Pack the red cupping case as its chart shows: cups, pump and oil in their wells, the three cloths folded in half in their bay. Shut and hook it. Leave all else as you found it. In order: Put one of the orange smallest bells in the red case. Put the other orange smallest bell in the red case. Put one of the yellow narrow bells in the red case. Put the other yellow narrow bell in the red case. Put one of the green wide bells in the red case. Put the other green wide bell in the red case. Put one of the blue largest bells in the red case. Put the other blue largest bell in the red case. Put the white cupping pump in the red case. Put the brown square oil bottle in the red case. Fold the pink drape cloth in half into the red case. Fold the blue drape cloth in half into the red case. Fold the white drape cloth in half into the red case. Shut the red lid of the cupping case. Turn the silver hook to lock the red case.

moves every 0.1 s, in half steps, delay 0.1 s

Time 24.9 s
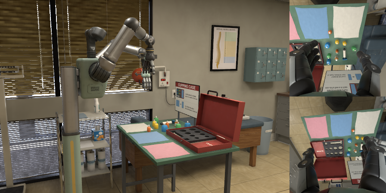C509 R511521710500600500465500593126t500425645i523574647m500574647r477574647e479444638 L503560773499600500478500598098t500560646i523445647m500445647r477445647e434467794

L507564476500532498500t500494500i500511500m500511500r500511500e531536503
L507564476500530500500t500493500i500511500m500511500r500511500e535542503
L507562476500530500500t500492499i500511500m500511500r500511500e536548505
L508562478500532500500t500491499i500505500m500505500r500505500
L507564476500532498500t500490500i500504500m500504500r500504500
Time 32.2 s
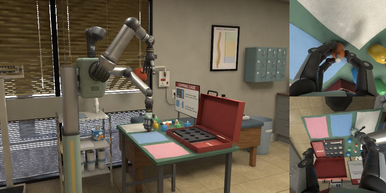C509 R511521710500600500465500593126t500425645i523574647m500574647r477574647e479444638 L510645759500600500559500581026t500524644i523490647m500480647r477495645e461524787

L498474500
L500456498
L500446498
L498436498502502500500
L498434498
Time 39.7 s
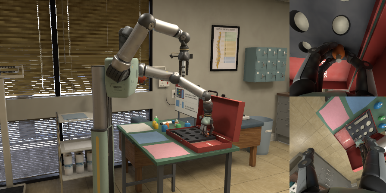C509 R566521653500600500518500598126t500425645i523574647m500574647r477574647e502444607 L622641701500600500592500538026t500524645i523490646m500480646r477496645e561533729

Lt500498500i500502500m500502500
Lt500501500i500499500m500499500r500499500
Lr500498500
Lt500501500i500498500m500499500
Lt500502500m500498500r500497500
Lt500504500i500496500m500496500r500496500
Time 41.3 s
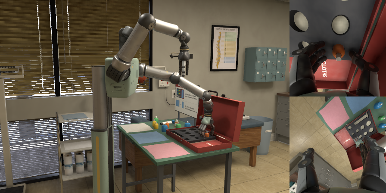C509 R566521653500600500518500598126t500425645i523574647m500574647r477574647e501444607 L622641701500600499592501538062t500538645i523461646m500458646r477461646e561533729

Li500507500m500500501r500500501
Li500505500m500501501r500502501
Li500504500m500502501r500502501
Lt500503500i500498500m500499500r500499500
L497498503i500495500r500499500
L497488503m500499500
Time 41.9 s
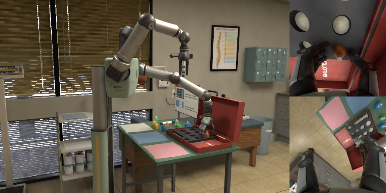C509 R566521653500600500518500598126t500425645i523574647m500574647r477574647e502444607 L622641701499600499593501538059t500535645i523468646m500459647r477462647e561533729

L496468501m500501500r500500501
L496452501m500503500r500501500
L495442503m500504500r500502500
L493440504m500504500
L488448511
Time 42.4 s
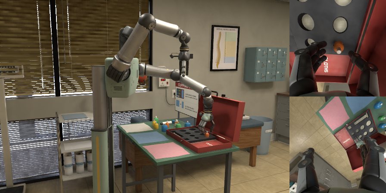C509 R566521653500600500518500598126t500425645i523574647m500574647r477574647e501444607 L622631702500600500593500538059t500538645i523463646m500461647r477462647e563523736

L482458520
L469470537
L457482556
L443490570
L438492575
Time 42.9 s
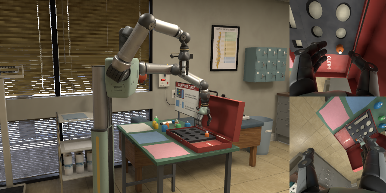C509 R566521653500600500518500598126t500425645i523574647m500574647r477574647e501444607 L614622712500600500592500538057t500538645i523463646m500463647r477463647e562515757

L438494575
L438494575
L438496575e468486581
L439494577e465484573
L439494577
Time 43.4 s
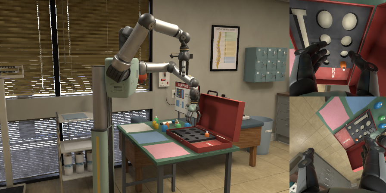C509 R566521653500600500518500598126t500425645i523574647m500574647r477574647e501444607 L598621733500600500593500538057t500538645i523463646m500463647r477463647e553511782

L438494575
L438496575e448512573
L438496575e442518572
L437496577
L439494577502500500500
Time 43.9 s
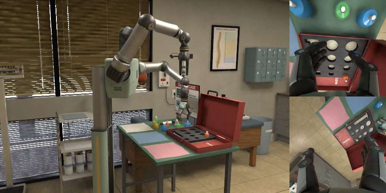C509 R566521653500600500518500598126t500425645i523574647m500574647r477574647e501444608 L581620754500600500592500538057t500538645i523463646m500463647r477463647e537513804

L437494577
L438494575
L440498574
L440502574
L443510566
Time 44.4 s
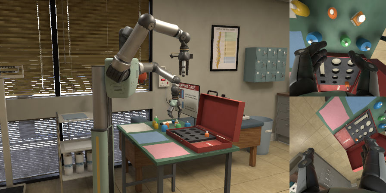C509 R566521653500600500518500598126t500425645i523574647m500574647r477574647e501444607 L565620775500600500593500538057t500538645i523463646m500463647r477463647e513516820

L449518558
L458522550
L468522540
L475516528
L481510518
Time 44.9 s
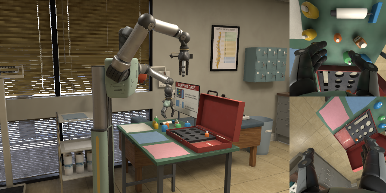C509 R566521653500600500518500598126t500425645i523574647m500574647r477574647e501444607 L553626790500600500592500538057t500538645i523463646m500463647r477463647e499519826

L490506510
hold
L498498498
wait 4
L499498496
hold
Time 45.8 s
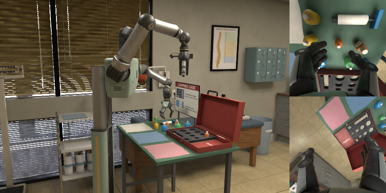C509 R566521653500600500518500598126t500425645i523574647m500574647r477574647e501444608 L552627792500600500592500538057t500538645i523463646m500463647r477463647e497520826

hold
L500506498
L502518498
L503530497500500502500
L503538495
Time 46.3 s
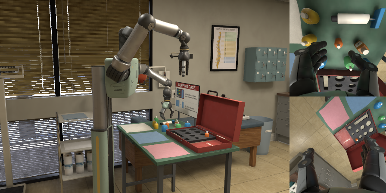C509 R566521653500600500518500598126t500425645i523574647m500574647r477574647e501444608 L552629791500600500592500538057t500538645i523463646m500463647r477463647e499520825

L501538496
L500536498
L498534498
L497532497
L498526498e511512494
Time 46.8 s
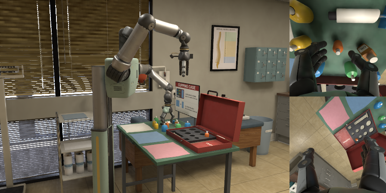C509 R566521653500600500518500598126t500425645i523574647m500574647r477574647e501444607 L553640791499600501592501538057t500538645i523463646m500463647r477463647e507521823

L498520498
hold
L500500498
hold
hold
Lt500497500i500503500m500504500r500504500
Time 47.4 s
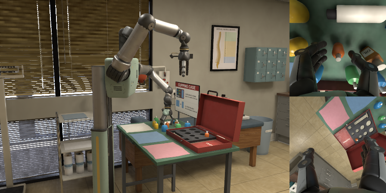C509 R566521653500600500518500598126t500425645i523574647m500574647r477574647e501444607 L553645791500600501592500538057t500538645i523463646m500463647r477463647e509522822

L498498498t500495500i500505500m500505500r500505500
Lm500505500r500505500
Lt500495500i500505500m500505500r500505500
Lt500495500i500505500m500505500r500505500
Lt500495500i500505500m500505500r500506500
Lt500495500i500505500m500506500r500506500
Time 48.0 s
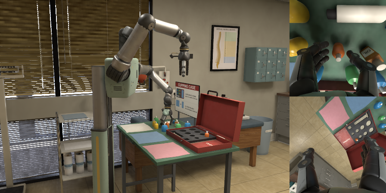C509 R566521653500600500518500598126t500425645i523574647m500574647r477574647e501444607 L553645791500600501592500538045t500532645i523469646m500470647r477469647e509522822

Lt500495500i500505500m500506500r500506500
Lt500495500i500505500m500506500r500506500
Lt500495500i500505500m500506500r500506500
Lt500495500i500505500m500506500r500506500
Lt500495500i500505500m500506500r500506500
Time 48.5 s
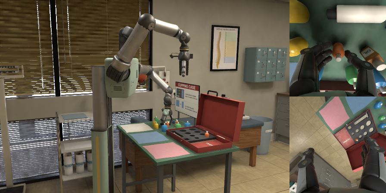C509 R566521653500600500518500598126t500425645i523574647m500574647r477574647e501444607 L553645791500600501592500538029t500525645i523477646m500478647r477479647e509522822

Lt500501500i500505500m500501500r500506500
Lt500501500i500505500m500500499r500506500
Li500505500r500506500
Li500505500r500506499
Li500505501r500506500
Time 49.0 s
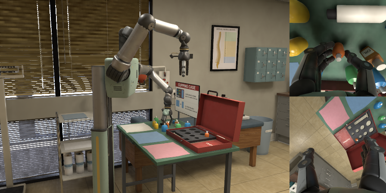C509 R566521653500600500518500598126t500425645i523574647m500574647r477574647e501444607 L553645791500600501592500538030t500526645i523484646m500478647r477488647e509522822

Li500505500r500506500
Li500505500r500505500
Li500506500r500504500
Li500506500
Lt500499500i500504499r500501500
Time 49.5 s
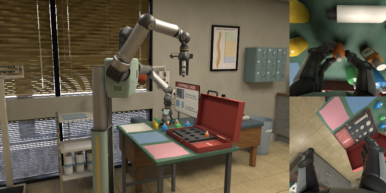C509 R566521653500600500518500598126t500425645i523574647m500574647r477574647e501444607 L553645791500600501592500538030t500526645i523490648m500479647r477495647e509522822

Lt500495499i500502498m500502500r500502499
Lt500492498i500503498m500503499r500503498
hold
Lt500493498m500504499r500502499
Li500504498m500505499
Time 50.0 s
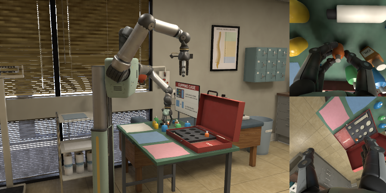C509 R566521653500600500518500598126t500425645i523574647m500574647r477574647e501444607 L553645791500600501592500538028t500524645i523492647m500479647r477497645e509522822

Lt500493498i500505498m500506499r500502500
hold
L498492498
L498482498
L498468498
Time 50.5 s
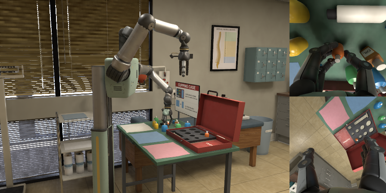C509 R566521653500600500518500598126t500425645i523574647m500574647r477574647e501444607 L553644791500600501592500538027t500523645i523492646m500479647r477500645e508522822

L498454500
L498444500
L498440498m500507498
L501442496
L502446491t500492497r500501499
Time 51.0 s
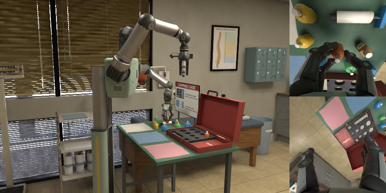C509 R566521653500600500518500598126t500425645i523574647m500574647r477574647e501444607 L553632791500600500592500538027t500523645i523492646m500479647r477500645e502520825

L506456482t500491497i500505498m500508497
L513468466t500492498m500507498
L523480446t500494499i500504499
L531490428r500499501
L538496418498500500500t500494498
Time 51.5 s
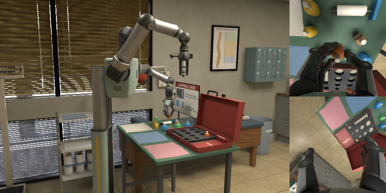C509 R566521653500600500518500598126t500425645i523574647m500574647r477574647e502444607 L557622784500600500592500538027t500523645i523492646m500479647r477501644e505519824

L539498414
L538498412
L538496410500500498500e583498447
L536496412e580494442
L537498414
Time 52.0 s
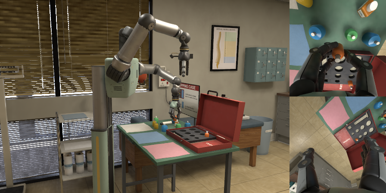C509 R566521653500600500518500598126t500425645i523574647m500574647r477574647e502444607 L569621758499600500592500538027t500523645i523492647m500479647r477500645e531518809

L538498412
L539498414
L539496414
L536496412
L537498414
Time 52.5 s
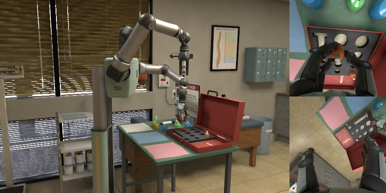C509 R566521653500600500518500598126t500425645i523574647m500574647r477574647e502444607 L580621734499600500592501538027t500523645i523492647m500479647r477500645e549520790

L538498412
L538496412498500498500
L538496412e537500414
L536500419
L531502428
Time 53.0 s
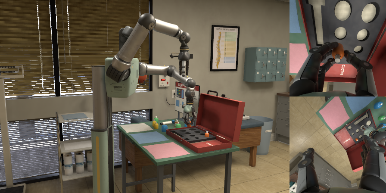C509 R566521653500600500518500598126t500425645i523574647m500574647r477574647e502443607 L591621711499600499592501538027t500523645i523492647m500479647r477500645e559521767

L524508442
L517514455
L512522469
L509530476
L508536478
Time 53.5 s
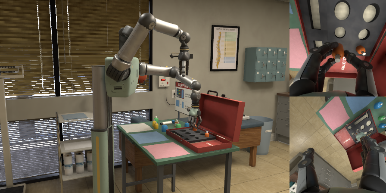C509 R566521653500600500518500598126t500425645i523574647m500574647r477574647e502443607 L598626698500600499592501538027t500523645i523492647m500479647r477500645e562525754

L508536478
L506532482
L503524487
L500514492
hold
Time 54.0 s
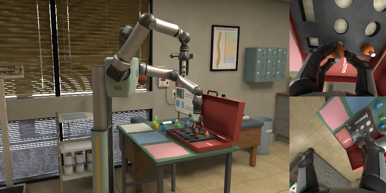C509 R566521653500600500518500598126t500425645i523574647m500574647r477574647e502443607 L600634693500600499592501538027t500523645i523492647m500479647r477500645e562530747

L498500500
hold
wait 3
L496498501
hold
hold
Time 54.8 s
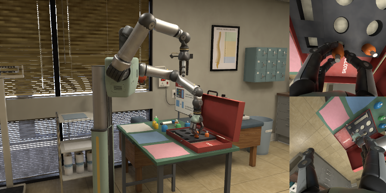C509 R566521653500600500518500598126t500425645i523574647m500574647r477574647e502443607 L600635693500600499592500538027t500523645i523493647m500479647r477500645e562530747

hold
L500500502
L503502503
L500504502
L498506500
L498510500
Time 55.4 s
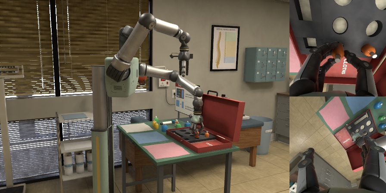C509 R566521653500600500518500598126t500425645i523574647m500574647r477574647e502443607 L600636693500600499592500538027t500523645i523492647m500479647r477500645e562531747

L498510498
L498512498
L498512500
L498512500
L498512498
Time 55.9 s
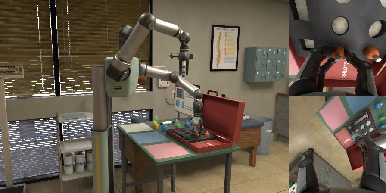C509 R566521653500600500518500598126t500425645i523574647m500574647r477574647e502443607 L601640693500600499592500538027t500523645i523492647m500479647r477500645e561533745

L496508499
L498504500
hold
Lt500493498m500508497r500501499
Lt500492498
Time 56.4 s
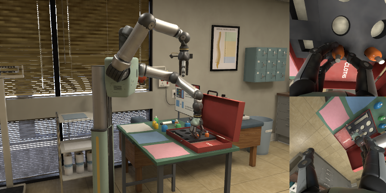C509 R566521653500600500518500598126t500425645i523574647m500574647r477574647e502443607 L600641693500600499592500538027t500524645i523493646m500479646r477500645e561534745

Lt500491497i500504498m500509497r500502499
Lt500493498i500503499m500507498r500501500
Lt500498499i500501499m500502499r500500501
Lt500501500i500500501m500499500r500499500
Lt500501500i500499500r500498500
Lt500501500i500499500m500499500r500498500
Lt500501500i500498500m500499500r500497500
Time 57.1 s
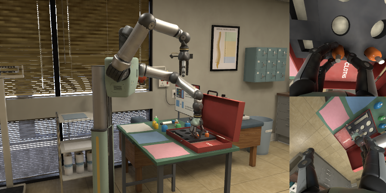C509 R566521653500600500518500598126t500425645i523574647m500574647r477574647e502443607 L600641693500600499592500538029t500525645i523493646m500478646r477500645e561534745

Lt500504500i500496500m500496500r500496500
Lt500508501i500489501m500492501r500490501
Lt500514500i500485500m500487500r500484501
Lt500518500i500477500m500483501r500484501
Lt500516500i500477499m500483500r500482501
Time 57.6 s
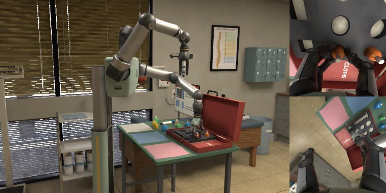C509 R566521653500600500518500598126t500425645i523574647m500574647r477574647e502443607 L601641693500600499592500538043t500532645i523482646m500471646r477488645e561534745

Lt500509500i500477499m500486500r500484501
Lt500499500i500484499
Lt500494500i500499501m500494501r500490501
Lt500493500i500508501m500498501r500491501
Lt500494500i500510501m500500501r500492501
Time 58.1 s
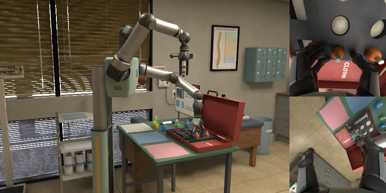C509 R566521653500600500518500598126t500425645i523574647m500574647r477574647e502443607 L601641693500600499592501538065t500540645i523460645m500457646r477472646e561534745

Lt500495500i500508501m500501501r500494501
Lt500496500i500506501m500502501
Lt500497500i500505501m500503501
L498500500t500505500i500497501m500496501r500490500
L498490502t500508500i500492500m500492500r500487499
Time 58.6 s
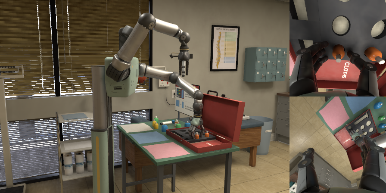C509 R566521653500600500518500598126t500425645i523574647m500574647r477574647e502443607 L600641693499600499592501538057t500534645i523468647m500459647r477465647e561534745

L498476502i500490500m500491500r500493500
L498458500i500494499m500498499r500499500
L496446501m500503499r500503500
L494440501m500505500r500503500
L491444506m500504500
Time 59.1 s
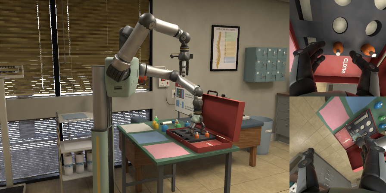C509 R566521653500600500518500598126t500425645i523574647m500574647r477574647e502443607 L600633693500600499592500538070t500541645i523460646m500454647r477458647e562530748

L485454516m500504500e503468522
L476464530m500503500
L461476547
L448486560
L439492568m500501500
